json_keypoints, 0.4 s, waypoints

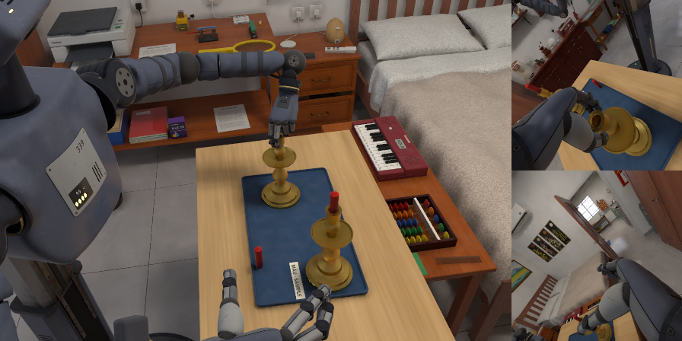R 521 -209 556, 6 98 -19, 100 -6 -2, 96, tips 15 -12 123, 21 106 124, 4 106 125, -13 107 122, -28 104 102. L 389 517 242, -1 0 -100, 13 99 0, 39, tips 14 -19 124, 24 -73 125, 6 -74 125, -10 -41 58, -22 -40 53. Camera 592 -514 1005, -20 74 -64, 98 21 -6
{"right": {"points": [514.1, -327.2, 578.5, 463.2, -205.9, 557.1, 578.9, -213.0, 555.2], "thumb": [14.9, -12.0, 123.1], "index": [21.1, 105.6, 124.2], "middle": [3.9, 106.3, 125.3], "ring": [-12.5, 106.7, 121.6], "little": [-28.1, 104.3, 102.2]}, "left": {"points": [389.7, 517.1, 362.0, 392.9, 546.5, 242.1, 385.2, 487.9, 242.0], "thumb": [14.5, -19.4, 124.5], "index": [23.9, -73.3, 125.4], "middle": [6.0, -73.7, 125.3], "ring": [-9.7, -40.8, 58.1], "little": [-21.9, -40.1, 53.2]}}

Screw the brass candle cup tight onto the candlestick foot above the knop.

{"right": {"points": [513.7, -326.8, 578.8, 462.7, -205.6, 557.4, 578.4, -212.7, 555.6]}, "left": {"points": [388.9, 516.9, 362.4, 375.4, 543.3, 242.5, 401.0, 491.3, 242.2], "thumb": [15.1, -19.5, 124.5], "index": [23.9, -73.2, 125.4], "middle": [5.9, -73.9, 125.3], "ring": [-9.7, -40.4, 63.2], "little": [-20.9, -38.9, 58.5]}}
